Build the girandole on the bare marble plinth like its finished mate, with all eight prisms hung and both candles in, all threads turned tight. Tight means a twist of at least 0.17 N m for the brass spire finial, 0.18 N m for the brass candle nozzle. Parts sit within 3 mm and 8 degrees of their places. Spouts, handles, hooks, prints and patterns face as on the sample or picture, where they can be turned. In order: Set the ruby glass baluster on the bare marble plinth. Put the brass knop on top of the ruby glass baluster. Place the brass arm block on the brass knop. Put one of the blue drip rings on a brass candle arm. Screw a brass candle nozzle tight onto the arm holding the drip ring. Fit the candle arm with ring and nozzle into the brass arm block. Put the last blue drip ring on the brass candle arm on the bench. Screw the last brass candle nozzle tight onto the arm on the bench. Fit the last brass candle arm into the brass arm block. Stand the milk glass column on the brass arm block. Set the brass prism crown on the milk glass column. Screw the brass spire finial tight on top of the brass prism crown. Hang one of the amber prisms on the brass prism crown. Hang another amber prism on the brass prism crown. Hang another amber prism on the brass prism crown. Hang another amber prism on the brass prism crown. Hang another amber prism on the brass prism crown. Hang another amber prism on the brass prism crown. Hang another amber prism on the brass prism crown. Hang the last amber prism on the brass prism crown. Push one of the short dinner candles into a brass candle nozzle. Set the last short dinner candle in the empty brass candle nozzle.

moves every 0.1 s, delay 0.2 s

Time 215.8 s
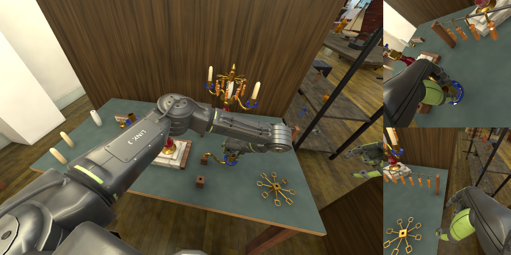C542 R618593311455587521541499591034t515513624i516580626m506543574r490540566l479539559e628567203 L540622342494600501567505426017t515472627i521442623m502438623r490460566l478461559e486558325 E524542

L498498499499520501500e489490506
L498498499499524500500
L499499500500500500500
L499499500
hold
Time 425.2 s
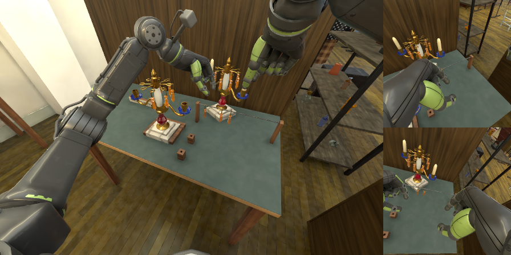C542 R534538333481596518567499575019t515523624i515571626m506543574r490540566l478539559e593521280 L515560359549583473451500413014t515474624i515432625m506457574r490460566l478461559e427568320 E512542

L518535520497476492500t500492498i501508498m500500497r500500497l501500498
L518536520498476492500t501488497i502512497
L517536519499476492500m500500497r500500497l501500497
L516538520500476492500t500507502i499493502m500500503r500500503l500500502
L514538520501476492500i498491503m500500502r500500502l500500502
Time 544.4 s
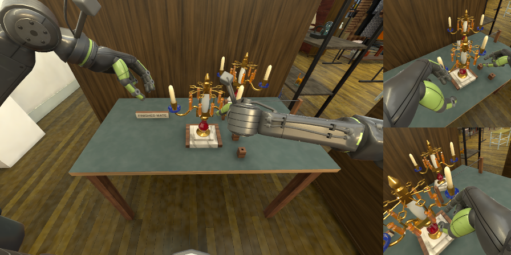C542 R526581361456564563582499558013t515527625i515566625m506543575r490540566l478539560e597552288 L466550341549586490480500402034t515478624i523429625m507429625r490460566l478461560e383552291 E512542

hold
hold
hold
R497503504
R492508509
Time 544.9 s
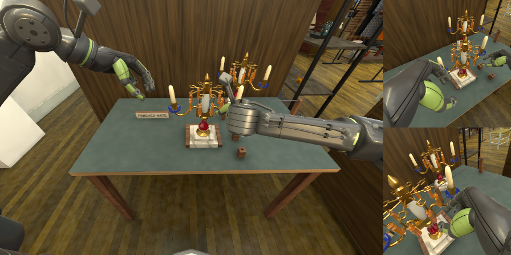C542 R526581361456564563582499558013t515527625i515566625m506543575r490540566l478539560e596551288 L466550341549586490480500402034t515478624i523429625m507429625r490460566l478461560e383552291 E512542

R490510512
R490508512499499501500
R492506511
R494504509500500500500
R496502504
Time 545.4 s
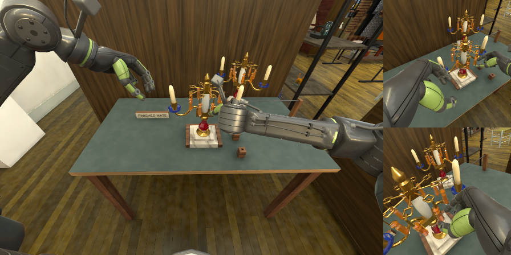C542 R521585368455564562581500558013t515527625i515566625m506543575r490540566l478539560e591555291 L466550341549586490480500402034t515478624i523429625m507429625r490460566l478461560e383552291 E512542

hold
R501499499
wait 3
Rt500507500i501496501
hold
Ri500495500
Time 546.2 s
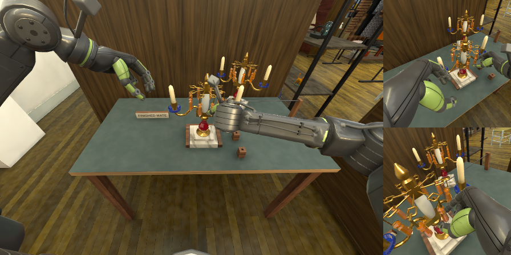C542 R520586369456564562581500558011t515528625i515565625m506543575r490540566l478539560e589555292 L466550341549586490480500402034t515478624i523429625m507429625r490460566l478461560e383552291 E512542

Rt499505500i500493500
Rt500501500i500496500
Rt500505498i501494498m500500499r500500499l501500499
Rt501511496i502490496m500500497r500500497l501500497
Rt501515495i502488495
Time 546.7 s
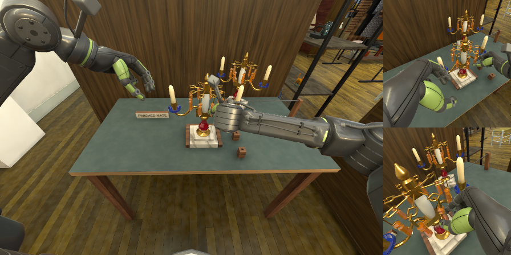C542 R520586369456564562581500558004t515533625i516560626m506543575r490540566l478539560e589555292 L466550341549586490480500402034t515478624i523429625m507429625r490460566l478461560e383552291 E512542

Rm500500497r500500497l501500497
Ri502487496m500500497r500500497l501500497
Rm500500497r500500497
Rm500500497r500500497l500500498
Rm500500497r500500497l500500498
hold
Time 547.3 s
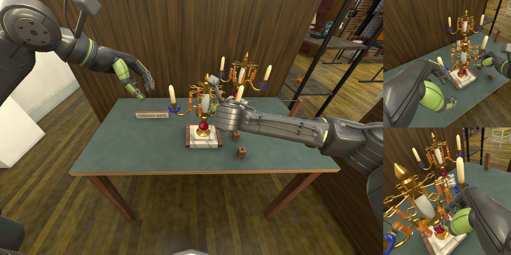C542 R520586369456564562581500558003t515534624i516560626m506544569r490540561l479539555e589555292 L466550341549586490480500402034t515478624i523429625m507429625r490460566l478461560e383552291 E512542

Rm500500497r500501498l500501498
R501498499
R501497499t502513496m500500497
R501496499m500500497r499501499l500501499
R503497498501500500500
R504499498
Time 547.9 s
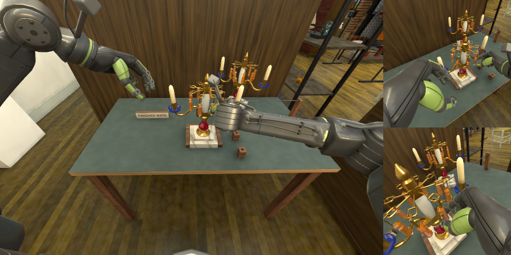C542 R520585369456564562581500558003t515534624i516560626m506544564r490541557l479540552e589555292 L466550341549586490480500402034t515478624i523429625m507429625r490460566l478461560e383552291 E512542

R503501499m500501499r500501499l500501499
R502502499
hold
hold
hold
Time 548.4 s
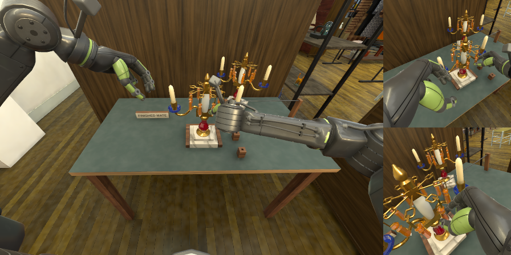C542 R521586369456564563581499558003t515534624i516560626m507545562r490542556l478542551e590556292 L466550341549586490480500402034t515478624i523429625m507429625r490460566l478461560e383552291 E512542

Rt501508498i501492498r500501500
Rt500501500i500499500r500501500
Rt500498500i500502500r500499500
Rt500496500i500504500r500499500
Rt500492499i499508499m500500502r500499501l500499501
Rt500490500i499510500r500498503
Rt500493500i499507500m500500505r500499506l500499504
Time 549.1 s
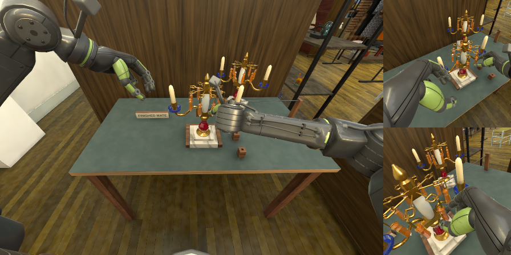C542 R521586369456564563581499558010t515530624i516564626m507545563r490542556l478541551e590556292 L466550341549586490480500402034t515478624i523429625m507429625r490460566l478461560e383552291 E512542

Ri500503500m500500506l501499503
Rm500500506r500500503l501499506
Rr500500502
R503497495r500500502l500499504
R510494486m500500502r500500502l500500502e511496494
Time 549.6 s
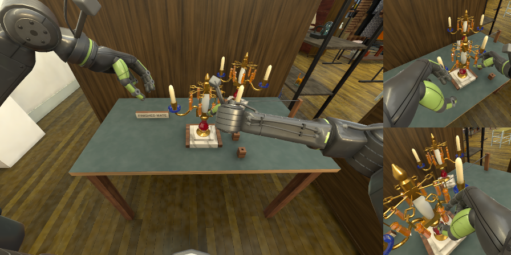C542 R521586369456564563581499558020t515523624i515571626m507545570r490540562l479539557e590556292 L466550341549586490480500402034t515478624i523429625m507429625r490460566l478461560e383552291 E512542

R519490476r500500502e520492488
R527486469r500500502e530491481
R534485469m500500502e535493475
R541488476e537495470
R541495484m500499501e534498469
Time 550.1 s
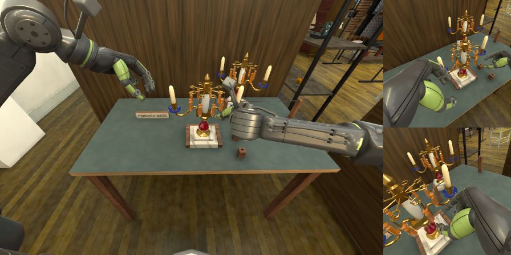C542 R532581357456564563581499558020t515522624i515571626m507545572r490540566l479539559e603552283 L466550341549586490480500402034t515478624i523429625m507429625r490460566l478461560e382552291 E512542

R535497491m500499501e525499474
R525500494 L500499499
R511499496
R503499498
hold
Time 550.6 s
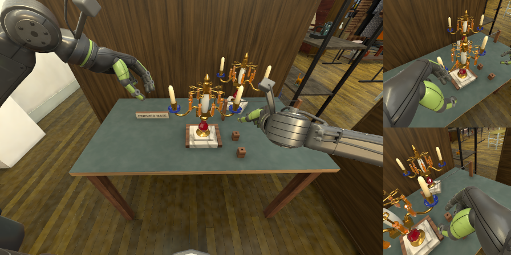C542 R547580352456564563581499558020t515522624i515571626m507544574r490540566l479539559e615552271 L466550342549586490480500402034t515478624i523429625m507429625r490460566l478461560e382552291 E512542

hold
hold
L504499508501498504500t500496500i500504500m500503500
L507500520502497508500t500495500i500505500m500504500
L511501530502496512500t500495500i500505500m500504500
L513502536503495515500t500495500i500505500m500504500
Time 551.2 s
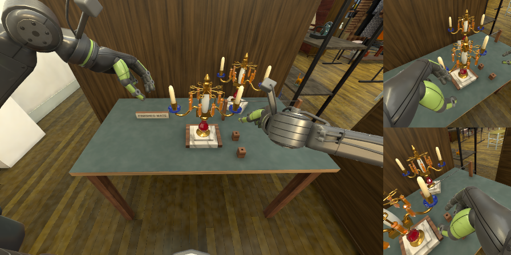C542 R547580353456564563581499558020t515522624i515571626m507543574r490540566l479539559e615552272 L467550345546588491482500402031t515476624i523431626m507430625r490460566l478461560e386551295 E512542

L515502541503494517500t500496500i500505500m500504500
L515502545503493518500t500496500i500506500m500504500
L516503546503492519500t500496500i500506500m500504500
L515505545502493519500t500496500i500506500m500504500
L514507542502494517500t500496500i500506500m500504500e545483518
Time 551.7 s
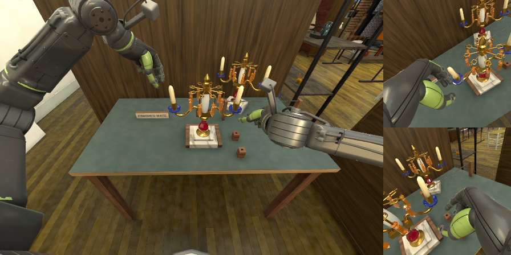C542 R547580352456564563581499558020t515522624i515571626m507543574r490540566l479539559e615552271 L472553367519598498492499400017t515469624i523439626m507436625r490460566l478461560e407544312 E512542

L511510535502494514500t500495500i500506500m500504500
L506513521502496509500t500495500i500506500m500504500
L502516508501499504500t500495500m500505500
L499512502t500495500m500505500
Lt500495500m500505500
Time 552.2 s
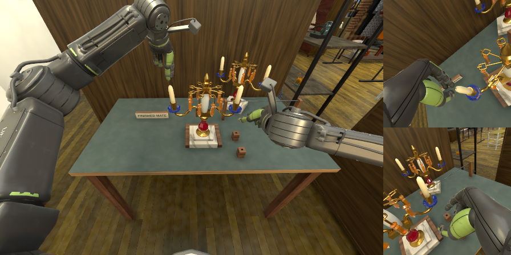C542 R547580352456564563581499558020t515522624i515571626m507543574r490540566l479539559e614552271 L477558384494600500502500400002t515463625i524447626m507443625r490460566l478461560e422540318 E512542

Lt500498499i500501499m499500500
Lt501489496i499506498m499504498r500500499l501500499
Lt502476489i497512494m499510494r500500497l501500497
Lt503473487i496514493m499512493
Lt502483493i497509496m500507497r500500497l501499497
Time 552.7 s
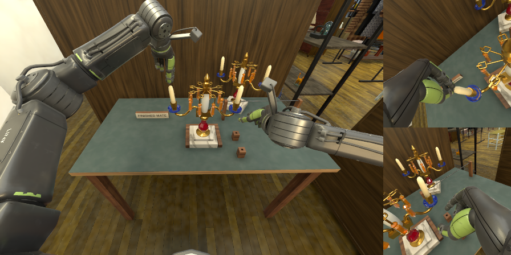C542 R547580352456564563581499558020t515522624i515571626m507543574r490540566l479539559e615552271 L477561385494600500502500400000t515457624i524449626m506448624r490460566l479461559e422541318 E512542

L499499499t501494498i497504499m501502500r500500497l501499497
Lt500504501i498499501m501498501r500500497
Li499501500r500500497l500500498
Lt500502500i500501499r500499498l500499498
Ll499499499
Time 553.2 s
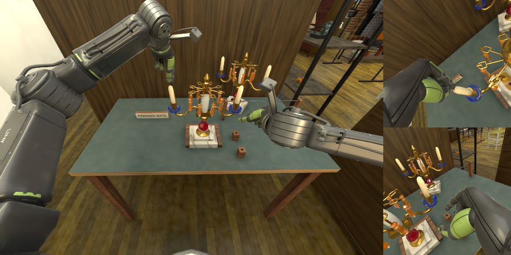C542 R547580352456564563581499558020t515522624i515571626m507543574r490540566l479539559e615552271 L477561385494600500502500400000t515454623i524450626m506448625r490460561l479460555e422541318 E512542

L500500499t501501500m500499501
L500502499t500502500r499499501l500500501
L500504499i500501500
L500505499r500500501
L500505499
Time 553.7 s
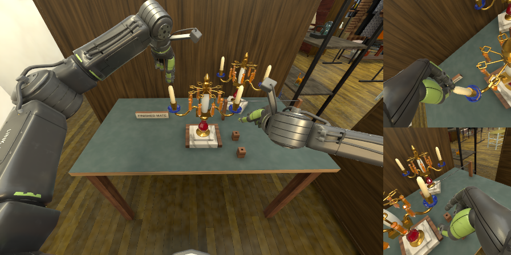C542 R547580352456564563581499558020t515522624i515571626m507543574r490540566l479539559e615552271 L477562385494600500502500400000t515454622i525450625m505447625r490459560l478459554e422542318 E512542

L500504499
L500504499
L499505499
L498505499
L498505499t501498499i499501499m500501499l501501501
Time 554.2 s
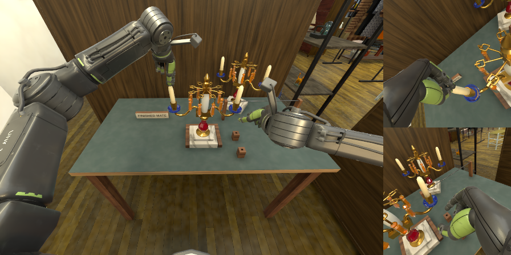C542 R547580352456564563581499558020t515522624i515571626m507543574r490540566l479539559e615552271 L477565385494600500502500400000t514455622i525450625m505447625r490459560l478459554e421543318 E512542

L499506500t502490496i498506498m500505497
L499507500t503482493i497509496m500509495r500499498l500500499
L499509500t503485494i496511496m500508496l500499498
L499510500t502491497i497508497m500505498r500499498
L500512500t502497500i497505498m501503499
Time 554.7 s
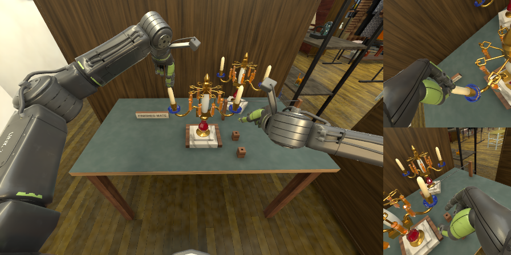C542 R547580352456564563581499558020t515522624i515571626m507543574r490540566l479539559e615552272 L476566386494600501502501400000t514452621i525451625m505448624r490458559l479460554e421545318 E512542

L500513500t502500501i498504499m501502500r500501501l500500501
L500515500r500501502
Ll500501502
L501514499498500501500r500500502
hold
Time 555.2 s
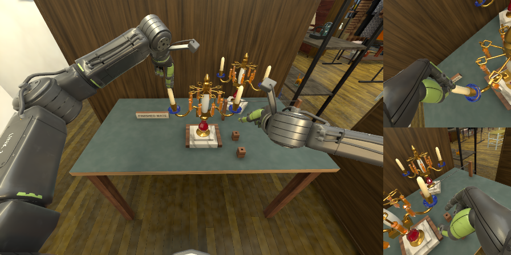C542 R547580353456564563581499558020t515522624i515571626m507543574r490540566l479539559e615552272 L475567387494600502502502400000t514452622i525451625m506448624r490459560l478459554e420546319 E512542

hold
L501514500
L501516500
L501518500
L501519500
L501521500
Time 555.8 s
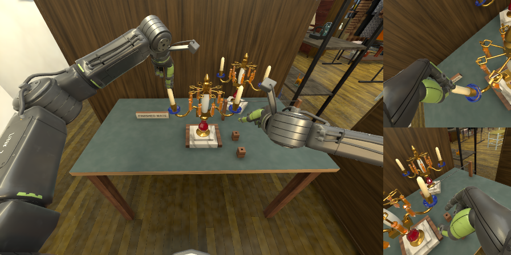C542 R547580353456564563581499558020t515522624i515571626m507543574r490540566l479539559e615552272 L475567387494600502502502400000t514452622i525451625m506448624r490459561l478460555e420546319 E512542

L501522501
L502523501
L502524501
hold
hold
L502517501
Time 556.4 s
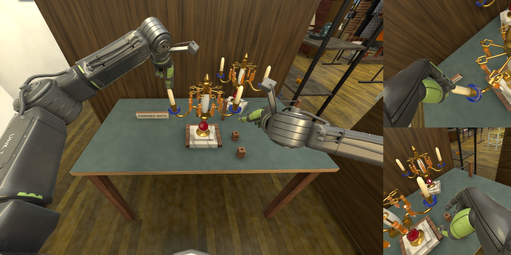C542 R547580353456564563581499558020t515522624i515571626m507543574r490540566l479539559e615552273 L475568387494600503502503400000t514452622i525451625m506448624r490459561l478460555e420546320 E512542

L503510500
L503505500
L503500500
L503493499l501500501
L503486497t501497500i498502499m500502499e505489500
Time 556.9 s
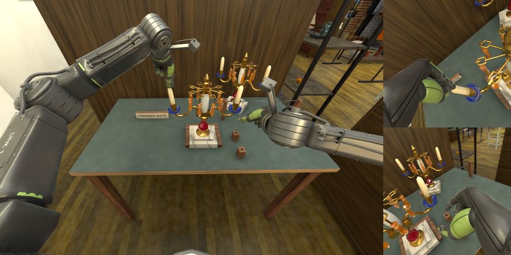C542 R547580353456564563581499558020t515522624i515571626m507543574r490540566l479539559e615552272 L476566386494600501502501400000t515453622i525452625m506448625r490459561l478460555e421545319 E512542

L501479497t501496499m500503498
L500475497
L500482498t502495498i499503499m500504498l500500499
Lt502492497i499504498m500506497r499500499
L500499499t503491497r499500498
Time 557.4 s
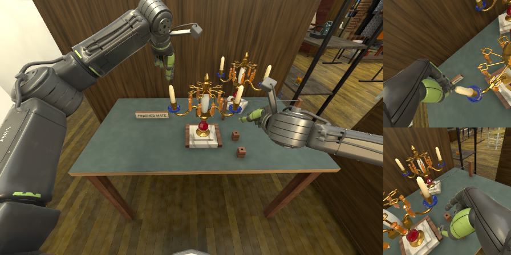C542 R547580352456564563581499558020t515522624i515571626m507543574r490540566l479539559e615552271 L477557385494600500502500400000t514454623i523452625m506447625r490459561l479460556e424539318 E512542

Li498504498l500499499
Lt502493497l500499499
hold
Lt501498499i500501500m499503499r500499497l500499498
Lt501501500i501499501m499501500r500499498
Li502497501r500500499l500500499
L496493497t500504500i502493502m500497500r500500501l501501501
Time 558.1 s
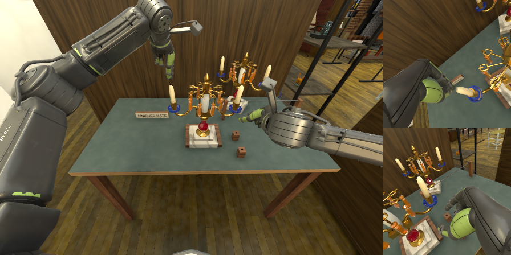C542 R547580352456564563581499558020t515522624i515571626m507543574r490540566l479539559e615552271 L477557385494600500502500400000t514454623i524452625m506447626r490458558l478459553e424539318 E512542

L490483495500500499500t500517502i503483503m500486501r500502503l501501503
L482478486500500495500t499529502i503476502m500477501r500501507l500500504
L475481473500500492500t500528501i501477500m500478500r500501506l500501503
L469484463500500489500i499483498m500485499
L466486458500500487500i498490498m500494499r500500502l500500502e450508475
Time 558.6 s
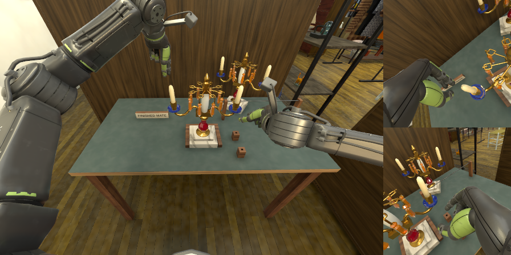C542 R547580352456564563581499558020t515522624i515571626m507543574r490540566l479539559e614552271 L471551381498600500502500400028t513474625i527433629m506430627r490460563l478460556e415538315 E512542

L466488458500500487500t501502500l501500502
L470489462500500488500i498499499
L476492469499500490500m501500500
L482493475499500492500l500501501
L490495484499500495500
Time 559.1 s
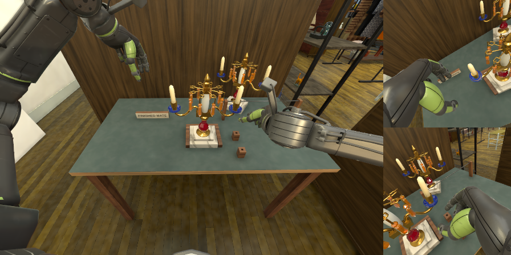C542 R547580352456564563581499558020t515522624i515571626m507543574r490540566l479539559e615552271 L456545361521598502502501400051t514486624i524420626m506420626r490460566l479460559e393543301 E512542

L497498493
hold
L501499499
hold
hold
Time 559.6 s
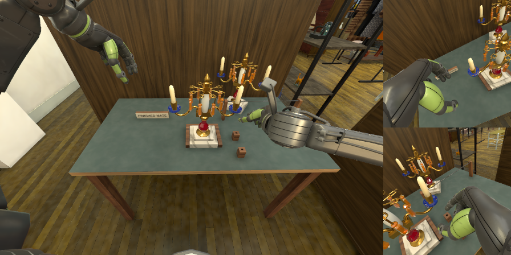C542 R547580352456564563581499558020t515522624i515571626m507543574r490540566l479539559e615552271 L452543356527596501502500400051t514486624i524421626m507420626r490460566l478461559e389544298 E512542

hold
hold
hold
hold
hold
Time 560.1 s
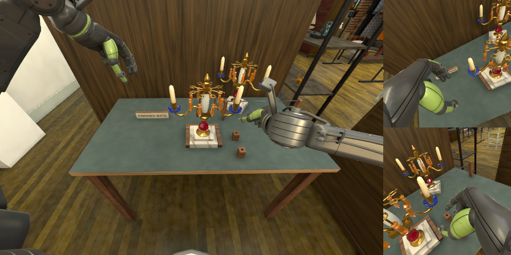C542 R547580352456564563581499558020t515522624i515571626m507543574r490540566l479539559e615552271 L452543355526596501502500400051t514486624i524421626m507420626r490460566l478461559e389544298 E512542

hold
hold
hold
hold
hold
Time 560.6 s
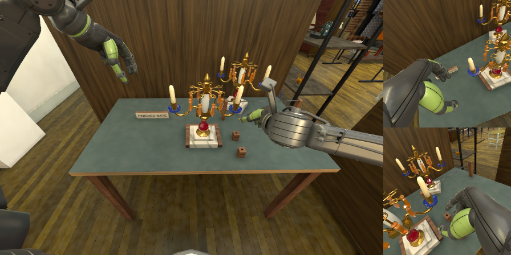C542 R547580352456564563581499558020t515522624i515571626m507543574r490540566l479539559e615552271 L452543355526596501502500400051t514486624i524421626m507420626r490460566l478461559e389544298 E512542

done
